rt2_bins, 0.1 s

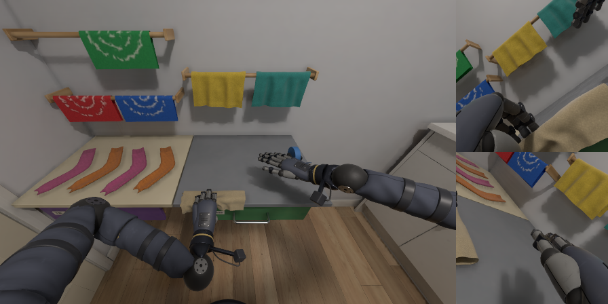R 508 -182 882, 28 25 -93, 69 62 37, 30, tips 55 104 75, 26 144 97, 4 154 102, -17 145 98, -40 123 86. L 456 55 814, 76 0 -65, -65 0 -76, 30, tips 15 -26 124, 21 -71 126, 4 -72 125, -13 -68 122, -28 -70 109. Base. Head 0 39. Camera 136 0 1317, 78 0 -63, 0 -100 0

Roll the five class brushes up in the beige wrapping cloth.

0 128 128 128 128 128 128 175 128 128 128 128 128 128 128 128 128 128 128 128 128 128 128 127 128 128 128 122 128 229 128 126 128 128 129 128 128 129 128 128 129 128 128 130 128 128 128 128 128 128
